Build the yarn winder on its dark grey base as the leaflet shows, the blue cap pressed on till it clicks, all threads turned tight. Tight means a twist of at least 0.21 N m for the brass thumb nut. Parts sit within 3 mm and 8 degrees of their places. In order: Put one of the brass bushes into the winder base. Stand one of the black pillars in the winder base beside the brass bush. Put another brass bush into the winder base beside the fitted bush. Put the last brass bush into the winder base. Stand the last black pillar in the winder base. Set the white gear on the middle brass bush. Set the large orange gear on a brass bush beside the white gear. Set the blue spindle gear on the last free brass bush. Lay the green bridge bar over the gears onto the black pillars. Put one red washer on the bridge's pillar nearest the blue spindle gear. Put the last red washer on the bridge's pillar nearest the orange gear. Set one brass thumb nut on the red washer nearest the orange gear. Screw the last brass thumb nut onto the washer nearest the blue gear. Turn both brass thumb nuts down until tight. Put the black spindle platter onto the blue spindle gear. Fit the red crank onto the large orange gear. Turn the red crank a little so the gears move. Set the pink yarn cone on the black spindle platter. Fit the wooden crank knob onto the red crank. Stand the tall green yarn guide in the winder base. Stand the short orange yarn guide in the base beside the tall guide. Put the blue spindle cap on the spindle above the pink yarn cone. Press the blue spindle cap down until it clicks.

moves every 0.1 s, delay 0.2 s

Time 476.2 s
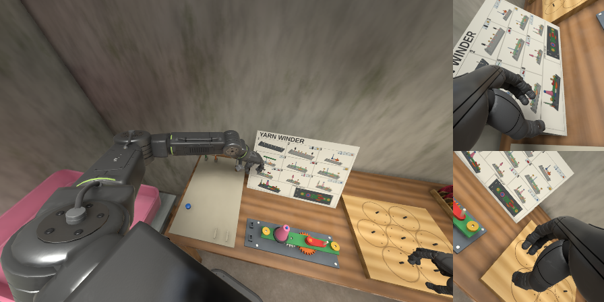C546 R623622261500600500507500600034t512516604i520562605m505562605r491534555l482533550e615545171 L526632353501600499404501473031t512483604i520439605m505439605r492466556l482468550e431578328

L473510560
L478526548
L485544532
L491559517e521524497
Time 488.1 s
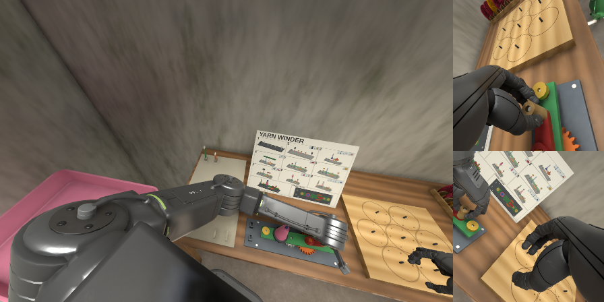C546 R623622261500600500507500600034t512516604i520562605m505562605r491534555l482533550e614545172 L589654286494600502404495473014t512475604i521450606m505448605r491464547l482465543e498600304

Lt500494499i499502499m500504499
Lt500501500i500501500m500501500
Li500499500m500499500
Lt500502500i500498500m500498500
Lt500502500i500497500m500498500
Lt500503500i500497500m500497500
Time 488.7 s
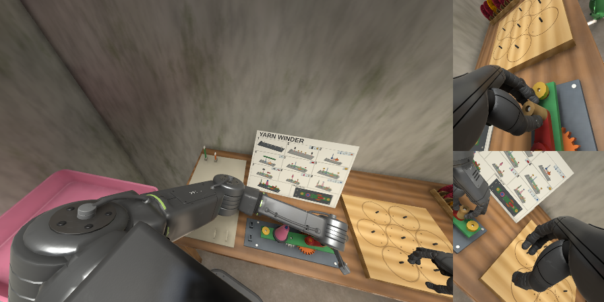C546 R623622261500600500507500600034t512516604i520562605m505562605r491534555l482533550e614545172 L589654286494600502404495473017t512477605i521449606m505446605r491464547l482465543e498600304

Lt500504500i500493500m500495500r500500502l500500502
Lt500502500i499494500m500497500r500501503l500501503
Lm500498500r500502506l500501505
Lt501500500l500501504
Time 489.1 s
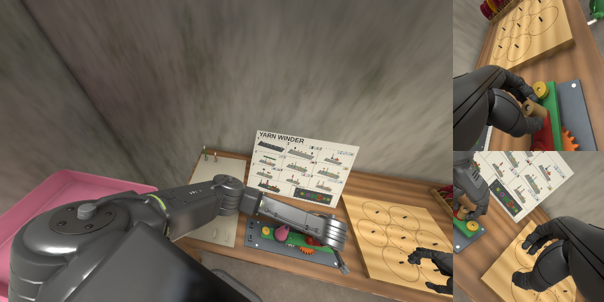C546 R623622261500600500507500600034t512516604i520562605m505562605r491534555l482533550e614545172 L589654286494600502404495473025t512480605i521443606m505442605r492464548l482465544e498600304

L498492500r500500503
L498479500r500500502
L491470507502501500500t500498500i500502500r500500502l501501502e496487516
L478468519505503501500t500494499i500504499m500502499l501500501
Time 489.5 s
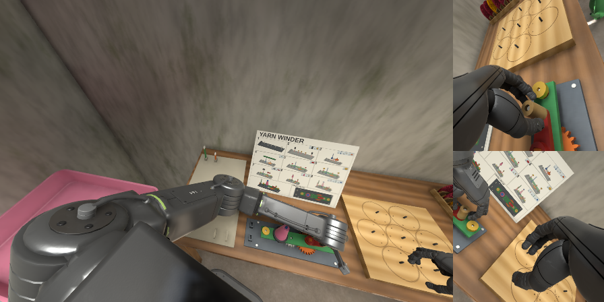C546 R623622261500600500507500600034t512516604i520562605m505562605r491534555l482533550e614545172 L589654286494600502404495473027t513480605i520441606m505441605r492466553l482467548e498600304

L464473532509504502500t500498500m500502500l501500501
L453479541511505502500t500498500m500501500
L448484546512506502500t500495499i500503500m500502500r500500499l500500499
L445487548513507503500t500501500i500499500m500500501r500500501l500500501e451484536
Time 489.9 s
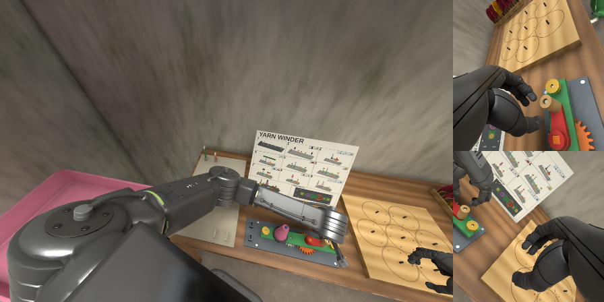C546 R623622261500600500507500600034t512516604i520562605m505562605r491534555l482533550e614545172 L583645292494599508403496475021t513477604i520444605m505443605r492466555l482467550e491596314

L445488549513507503500t500496499i500501500m500502500r500501500l500501500e449482533
L444488548513506503500t500502500i500499500r500500501l500500501e447480530
L445488548513506502500t500498500i500501500e445480526
L444489548513506502500t500494499i499503500m500503499r500500498l500499499e443479522
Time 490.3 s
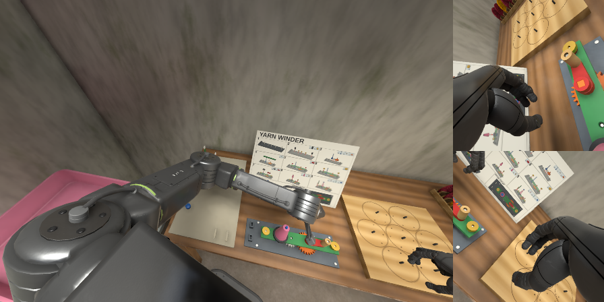C546 R623622261500600500507500600034t512516604i520562605m505562605r491534555l482533550e614545172 L567640307493597522402497481018t513475604i520445605m505444605r492466555l482467550e475591324

L444489549513507502500t501490497i499505499m500505498l501500498
L444491549513507502500t500503501i500499501m500500501r500500501l501500500
L444491549513506501500i501497501m500498501r500500502l500500501
L444493549513506501500
